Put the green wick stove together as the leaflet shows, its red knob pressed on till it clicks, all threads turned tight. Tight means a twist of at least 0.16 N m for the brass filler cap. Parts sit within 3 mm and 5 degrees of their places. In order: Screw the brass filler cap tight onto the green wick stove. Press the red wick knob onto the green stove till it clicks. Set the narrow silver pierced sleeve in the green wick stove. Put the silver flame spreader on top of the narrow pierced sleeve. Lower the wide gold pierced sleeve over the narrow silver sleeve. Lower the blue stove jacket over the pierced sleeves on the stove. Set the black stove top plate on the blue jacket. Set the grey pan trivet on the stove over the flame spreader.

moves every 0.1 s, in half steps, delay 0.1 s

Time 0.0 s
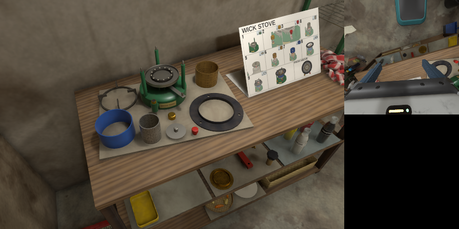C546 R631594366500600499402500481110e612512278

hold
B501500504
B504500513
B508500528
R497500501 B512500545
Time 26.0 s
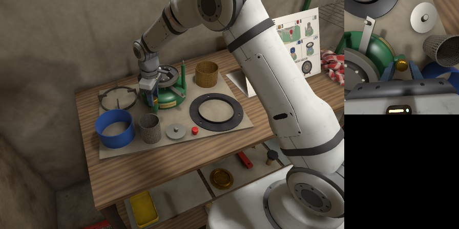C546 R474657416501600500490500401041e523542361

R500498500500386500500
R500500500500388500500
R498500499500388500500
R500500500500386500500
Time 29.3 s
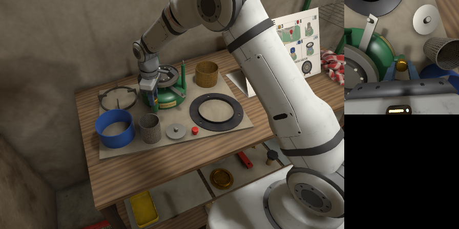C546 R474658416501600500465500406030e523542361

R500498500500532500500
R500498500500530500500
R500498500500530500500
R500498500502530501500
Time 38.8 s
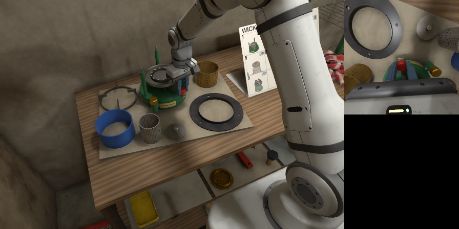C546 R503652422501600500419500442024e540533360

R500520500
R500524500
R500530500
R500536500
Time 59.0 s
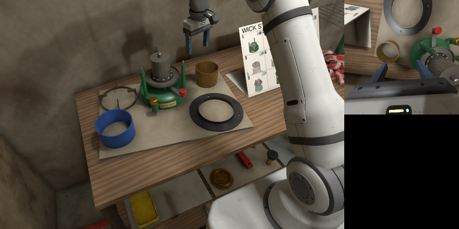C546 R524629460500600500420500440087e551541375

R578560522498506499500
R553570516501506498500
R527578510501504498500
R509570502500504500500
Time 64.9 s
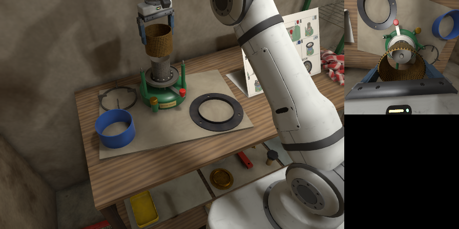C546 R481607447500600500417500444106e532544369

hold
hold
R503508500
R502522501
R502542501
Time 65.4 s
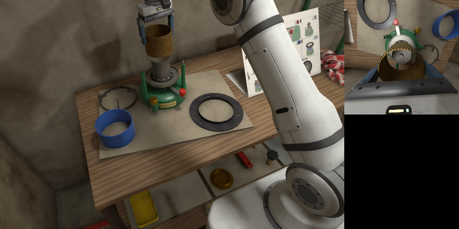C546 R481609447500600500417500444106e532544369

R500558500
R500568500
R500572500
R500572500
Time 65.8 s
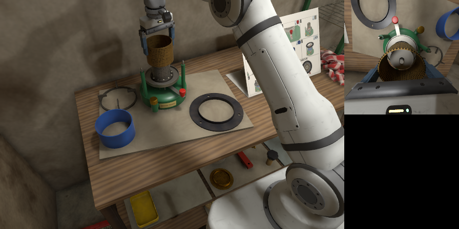C546 R481622447500600500417500444106e531545370

R500568500
R500554500
R500538500
R500526500
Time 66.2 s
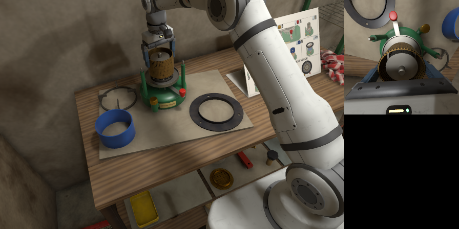C546 R481633447500600500417500444106e530548372

R501520498
R500516500
R500514500
hold
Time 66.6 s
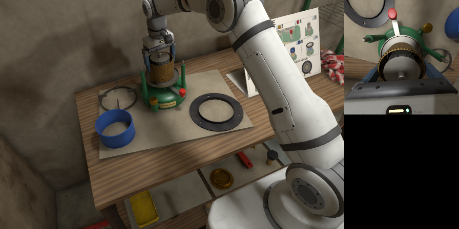C546 R481637447500600500417500444106e529549373

hold
hold
R500500500500500500510
hold
hold
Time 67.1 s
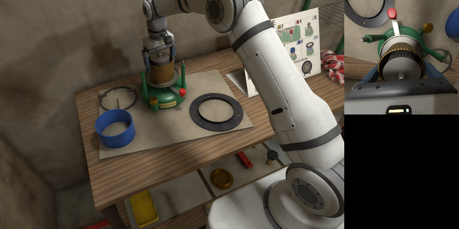C546 R481638447500600500417500444110e529549373

hold
R501494498
R501482498
R501464498
R500446500
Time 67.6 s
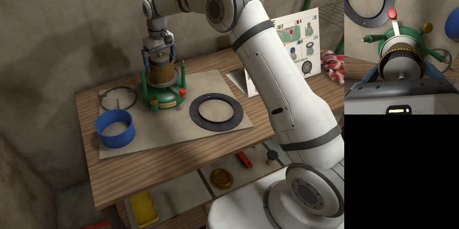C546 R481635447500600500417500444110e530548372

R500434500
R500430500
R496432495
R492438487500498500500
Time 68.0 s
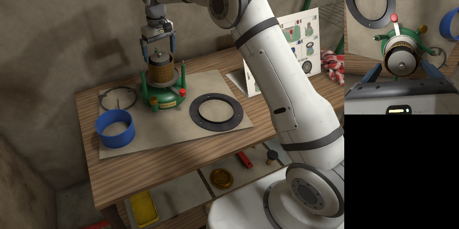C546 R481624447500600500417500444110e531546371

R481456471500496500460
R469482455500492500460
R456510438500490500460
R446530425500488500500
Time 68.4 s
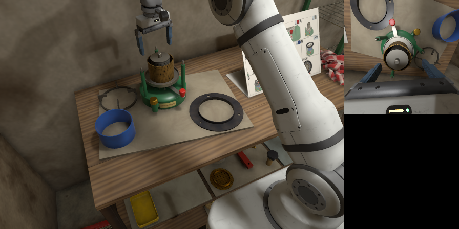C546 R477616441500600500419500441105e530541364

R440538419500486500460
R440540416500486500460
R440540416500486500460
R440540416500486500460
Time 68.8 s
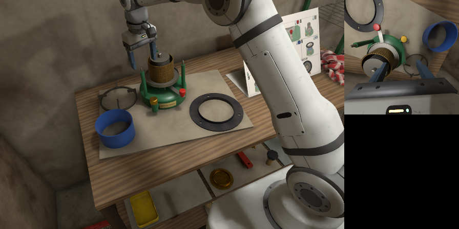C546 R465623424500600501425501434069e525538357

R440540416499486502460
R440540416499486502465
R440540416500486500500
R440540416500486500500
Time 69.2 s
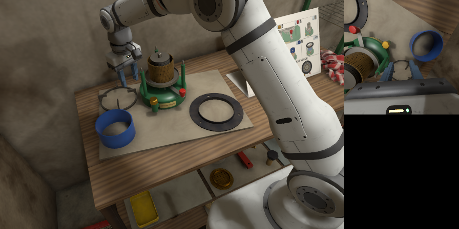C546 R453631407500600500432500427033e518538350

R440542416500486500500
R440540416499486502500
R440540416499486502500
R440538416500486500500
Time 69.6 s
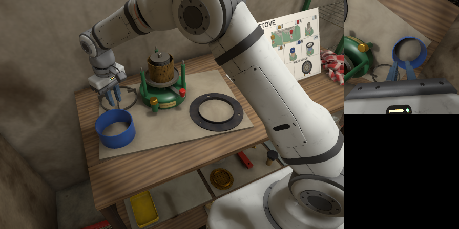C546 R441640390500600500439500420020e511541344

R447540424500486500500
R455538437500488500500
R471536459
R486532482
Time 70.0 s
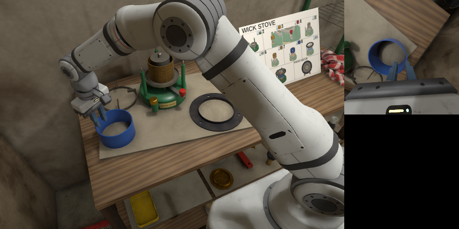C546 R431648376500600501447501415020e504545339

R498524496
hold
hold
R500498500
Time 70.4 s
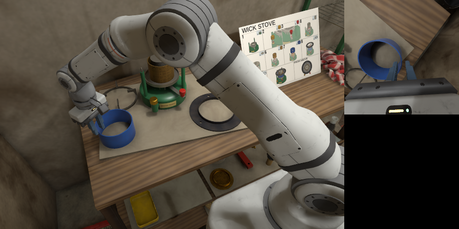C546 R430652375500600501447501415020e503546339

hold
R500500500
R500508500
R500516500
R500528500
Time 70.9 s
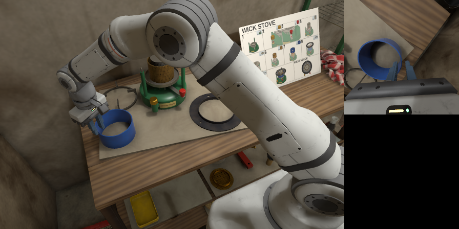C546 R430653375500600501447501415020e502547340

R502536501
R502534501
R500524500
R500510500
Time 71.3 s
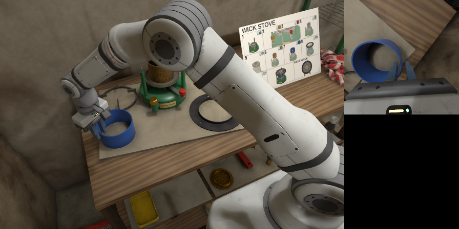C546 R430659375500600500447501415020e500550341

R500504500
hold
R500500500500498500480
hold
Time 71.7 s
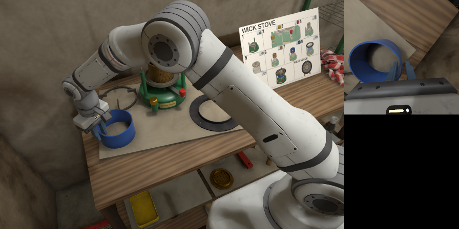C546 R430660375500600501447501415020e500550341

hold
hold
hold
hold
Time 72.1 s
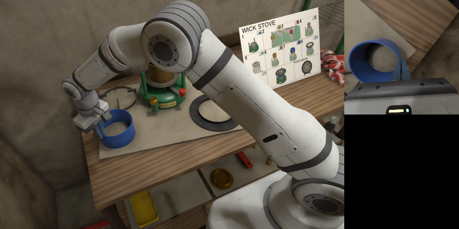C546 R430660375500600500447500415002e500550341

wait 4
R501486498
R501470498500496500500
R500440500500490500500
R500414500500486500500
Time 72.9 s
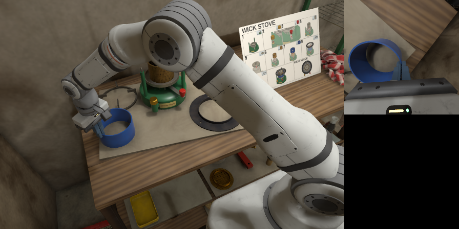C546 R430657375500600500449500414002e502548340

R500394500500484500500
R501384498500484500500
R502382501501484498500
R503382502501482498500
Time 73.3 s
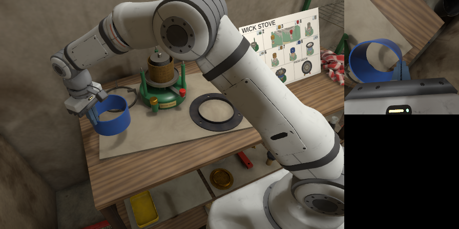C546 R430635375500600500459500409002e508540337

R510386507500480500500
R519390519500478500500
R539404538500476500500
R554422555501476498500
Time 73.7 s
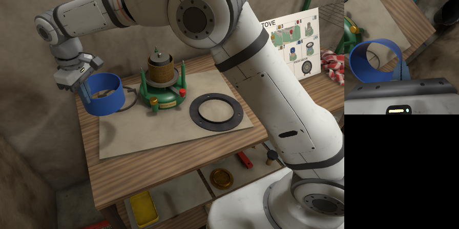C546 R432613378500600500472500404002e515534336

R569446568500476500500
R576466576502476501500
R582486580501478498500
R583492583501480498500
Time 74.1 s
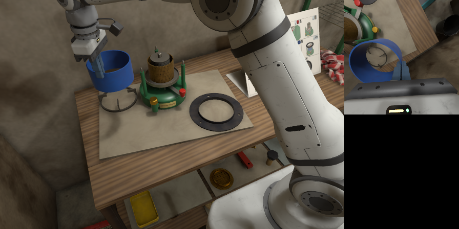C546 R444603389499600499487499401002e522530339

R581496582501480498500
R581494582503480500500
R582494580503480500500
R582496580502480501500
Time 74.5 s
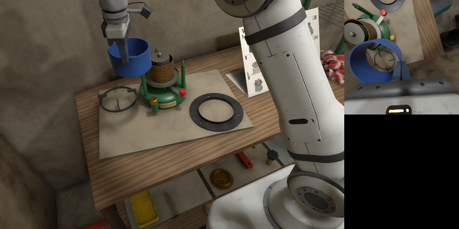C546 R463602408499600500504500400002e531528346

R583496583500480500500
R580494581501480498500
R568496570501484498500
R555498553503486500500
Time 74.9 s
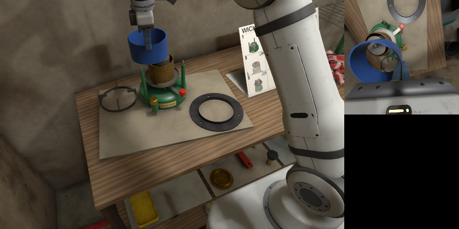C546 R479601424499600499518499402002e537529353

R535504533
R517510515
R504510505
R500504500
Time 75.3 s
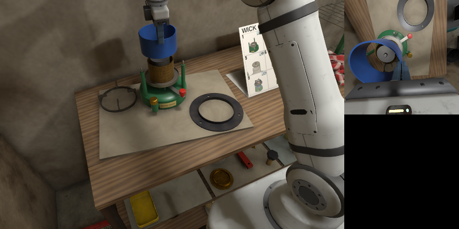C546 R485603431499600500522500403002e538530355

hold
hold
R500498500500498500500
hold
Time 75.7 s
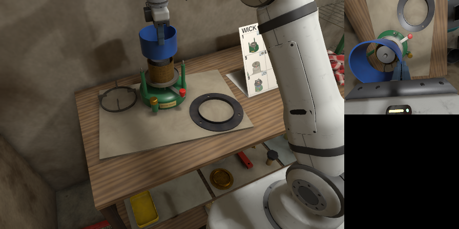C546 R485603430499600500522500402002e538530355

R500498500
R498504499
R500516497
R500534497502500501500
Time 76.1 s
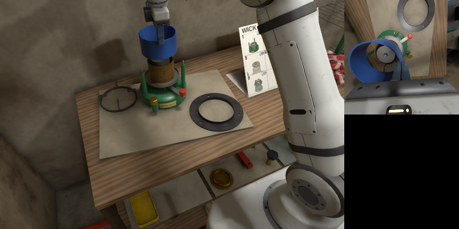C546 R485604430499600500523500403002e538530355

R501552498
R501566498
R500572500
R500572500
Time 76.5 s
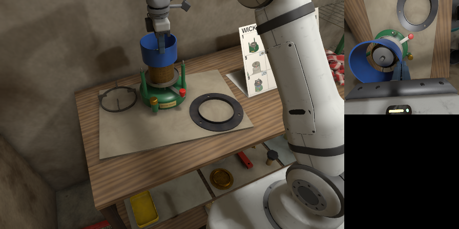C546 R485615430499600500523500403002e537531357

R500570500
R500560500
R499542502
R500526503
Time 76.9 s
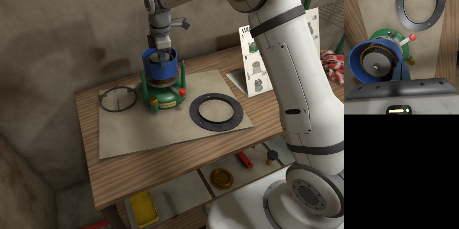C546 R485628430499600500523500403002e535534359

R502520501
R500518503
R499516502
R500510500
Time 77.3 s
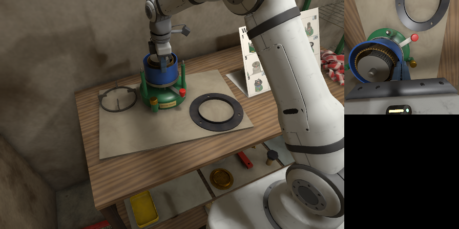C546 R485633431499600500523500403002e534536361

hold
hold
R500502500500500500510
R500502500500500500507
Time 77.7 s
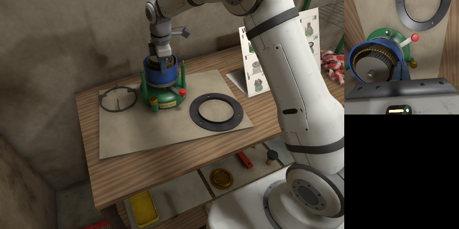C546 R485634431499600500523501403002e534536361

hold
hold
R500492500
R500482500
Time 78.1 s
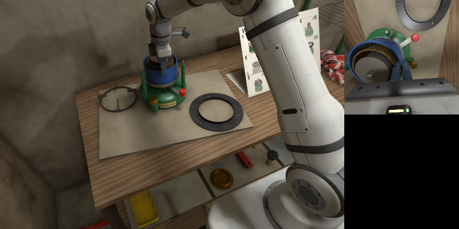C546 R485634431499600500523501403007e534536361

R501464498500502500500
R504448498
R517450497500508500500
R535472496500516500500
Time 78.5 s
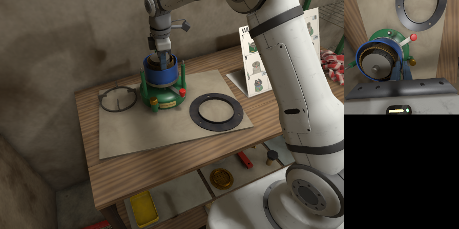C546 R486625430499600500521501402007e536533358

R555498496500524500511
R572516496498532499500
R582526496498538499500
R585530493500540500500
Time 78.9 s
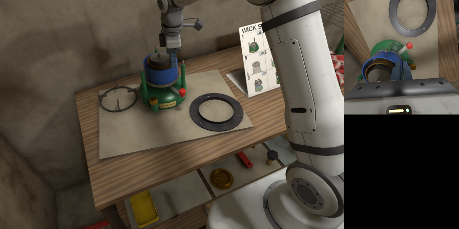C546 R499627430499600500500500400017e543529357

R585530493500538500500
R585530493500538500500
R586530494498538499500
R585530493498540499500
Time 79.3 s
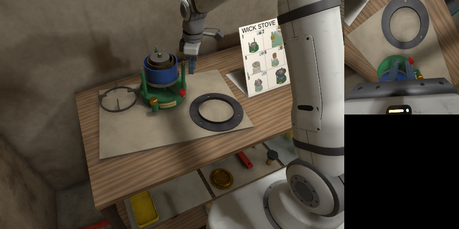C546 R517633428499600500473500404018e550526355

R585530493500540500500
R584530494500538500500
R585530493500538500500
R584532494498538499500
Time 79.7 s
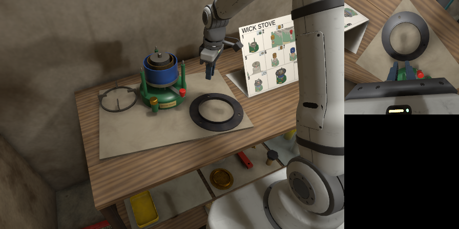C546 R534639427499600500448500415018e557525356

R581534495500538497500
R575540496501538498500
R565550493500538500500
R554562495500538500500
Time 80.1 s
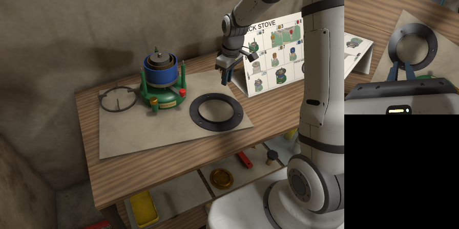C546 R549648426499600500427500432018e562525358

R536572499498536499500
R517578500500532500500
R504568501500524500500
R501550498500516500500
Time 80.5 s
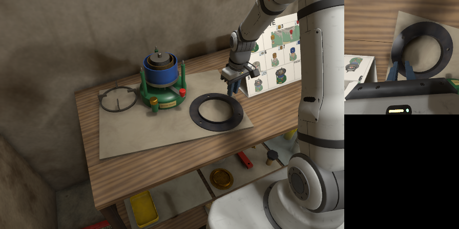C546 R554662426500600500413500450018e563531367

R500526500501510498500
R500510500
hold
hold
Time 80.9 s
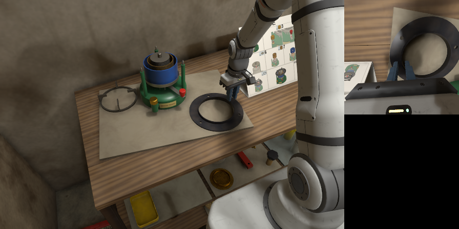C546 R554666426500600500411500454018e562533369

hold
R500506500
R500516500
R500528500
R501534498
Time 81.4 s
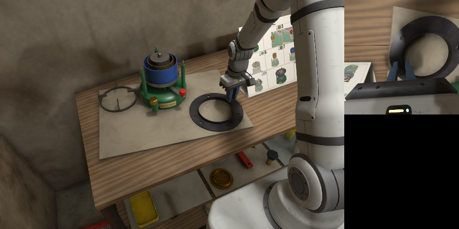C546 R554669426500600500411500454018e562535371

R501530498
R500520500
R500510500
hold
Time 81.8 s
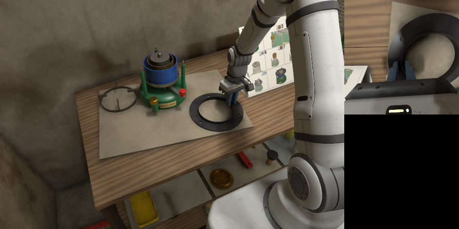C546 R554674426500600500411500454018e562537374

hold
R500500500499500502482
hold
R500500500500500500500
hold
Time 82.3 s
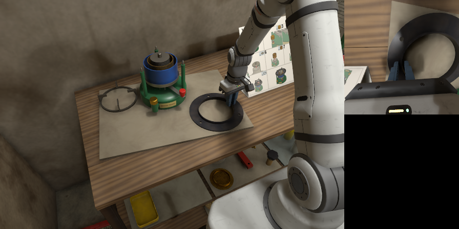C546 R554674426500600500411500454006e562537374

hold
hold
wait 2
R500486500
R500468500
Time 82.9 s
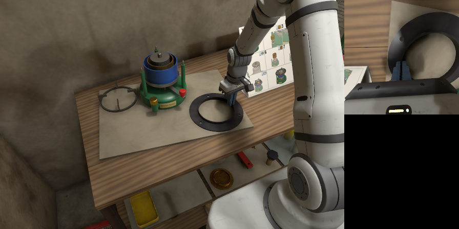C546 R554674426500600500411500454004e562537374

R500436500
R500408497
R500388497
R501382498
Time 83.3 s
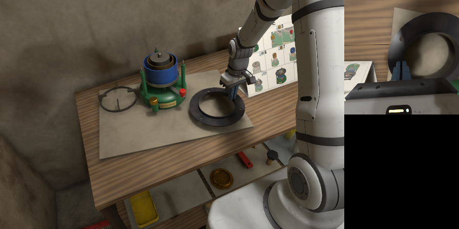C546 R554660426500600500411501454004e563529363

R500382500
R499382502
R485384507
R469390515
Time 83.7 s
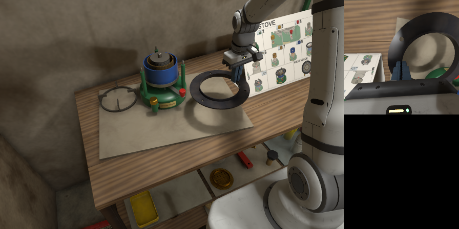C546 R554636426500600500411501454004e565521350

R443412530
R422436542
R405460552
R398472554
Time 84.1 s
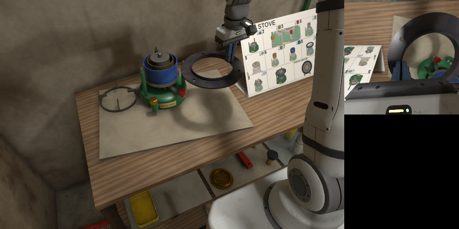C546 R541620432501600500411501454004e560522351

R398478554
R398478554
R397478556
R397478556
